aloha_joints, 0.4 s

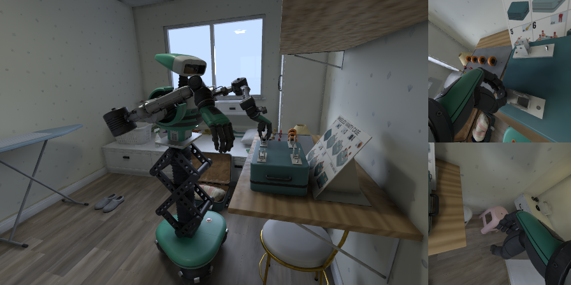R joints 133 98 -107 115 -114 87 -131, 422 -490 1116, 1 1 -100, 82 -57 0, 42, tips 15 18 125, 21 75 125, 4 76 125, -12 76 122, -28 78 109. L joints 110 5 -106 85 77 -100 126, 503 -17 1013, -1 0 -100, -65 -76 0, 16, tips 16 -32 124, 24 -63 125, 6 -62 125, -10 -41 57, -21 -41 52. Torso joints 285. Base. Camera 632 -1106 1336, -34 89 -30, 94 35 -4
[1.914, 0.085, -1.853, 1.479, 1.345, -1.737, 2.204, 0.16, 0.016, -0.032, 0.124, 0.024, -0.063, 0.125, 0.006, -0.062, 0.125, -0.010, -0.041, 0.057, -0.021, -0.041, 0.052, 2.329, 1.715, -1.872, 2.012, -1.994, 1.519, -2.288, 0.44, 0.015, 0.018, 0.125, 0.021, 0.075, 0.125, 0.004, 0.076, 0.125, -0.012, 0.076, 0.122, -0.028, 0.078, 0.109, 0.285, 0.000, 0.000, 0.000]

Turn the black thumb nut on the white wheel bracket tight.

[1.968, 0.283, -1.883, 1.742, 1.188, -1.420, 1.802, 0.00, 0.019, -0.062, 0.110, 0.022, -0.047, 0.120, 0.005, -0.048, 0.119, -0.010, -0.042, 0.056, -0.021, -0.041, 0.051, 2.328, 1.714, -1.873, 2.012, -1.995, 1.518, -2.287, 0.44, 0.015, 0.019, 0.124, 0.021, 0.075, 0.125, 0.004, 0.076, 0.125, -0.012, 0.076, 0.122, -0.028, 0.078, 0.109, 0.285, 0.000, 0.000, 0.000]
